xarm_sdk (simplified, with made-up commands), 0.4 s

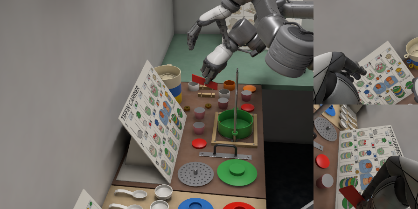R 669 -57 189, 39 -14 -91, 54 83 10, 0, tips 17 41 134, 18 55 135, 7 48 68, -11 47 60. L 650 63 396, 0 0 -100, -100 0 0, 104, tips 9 10 133, 25 -112 135, 6 -113 135, -11 -113 131. Base. Camera 539 1319 950, 21 -82 -53, -98 -20 -7
right.set_servo_cartesian([668.6, -57.3, 188.8, 173.7, 23.7, 144.5])
right.set_gripper_position(0)
right.move_thumb(17.0, 41.5, 134.1)
right.move_index(17.9, 55.2, 135.4)
right.move_middle(6.7, 48.3, 67.7)
right.move_ring(-10.9, 47.1, 60.3)
left.set_servo_cartesian([649.6, 62.6, 395.8, 179.8, 0.0, -90.0])
left.set_gripper_position(850)
left.move_thumb(8.8, 9.9, 133.1)
left.move_index(24.9, -112.5, 134.8)
left.move_middle(6.5, -112.5, 135.3)
left.move_ring(-11.4, -113.2, 131.3)
base.move(0.0, 0.0, 0.0)

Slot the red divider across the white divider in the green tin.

right.set_servo_cartesian([601.2, -15.8, 171.0, 173.7, 23.1, 161.6])
right.set_gripper_position(4)
right.move_thumb(18.0, 55.1, 129.6)
right.move_index(20.1, 42.0, 130.1)
right.move_middle(6.7, 47.8, 68.0)
right.move_ring(-10.9, 46.5, 60.2)
left.set_servo_cartesian([649.7, 62.3, 396.2, 179.9, 0.0, -90.0])
base.move(0.1, 0.0, 0.0)
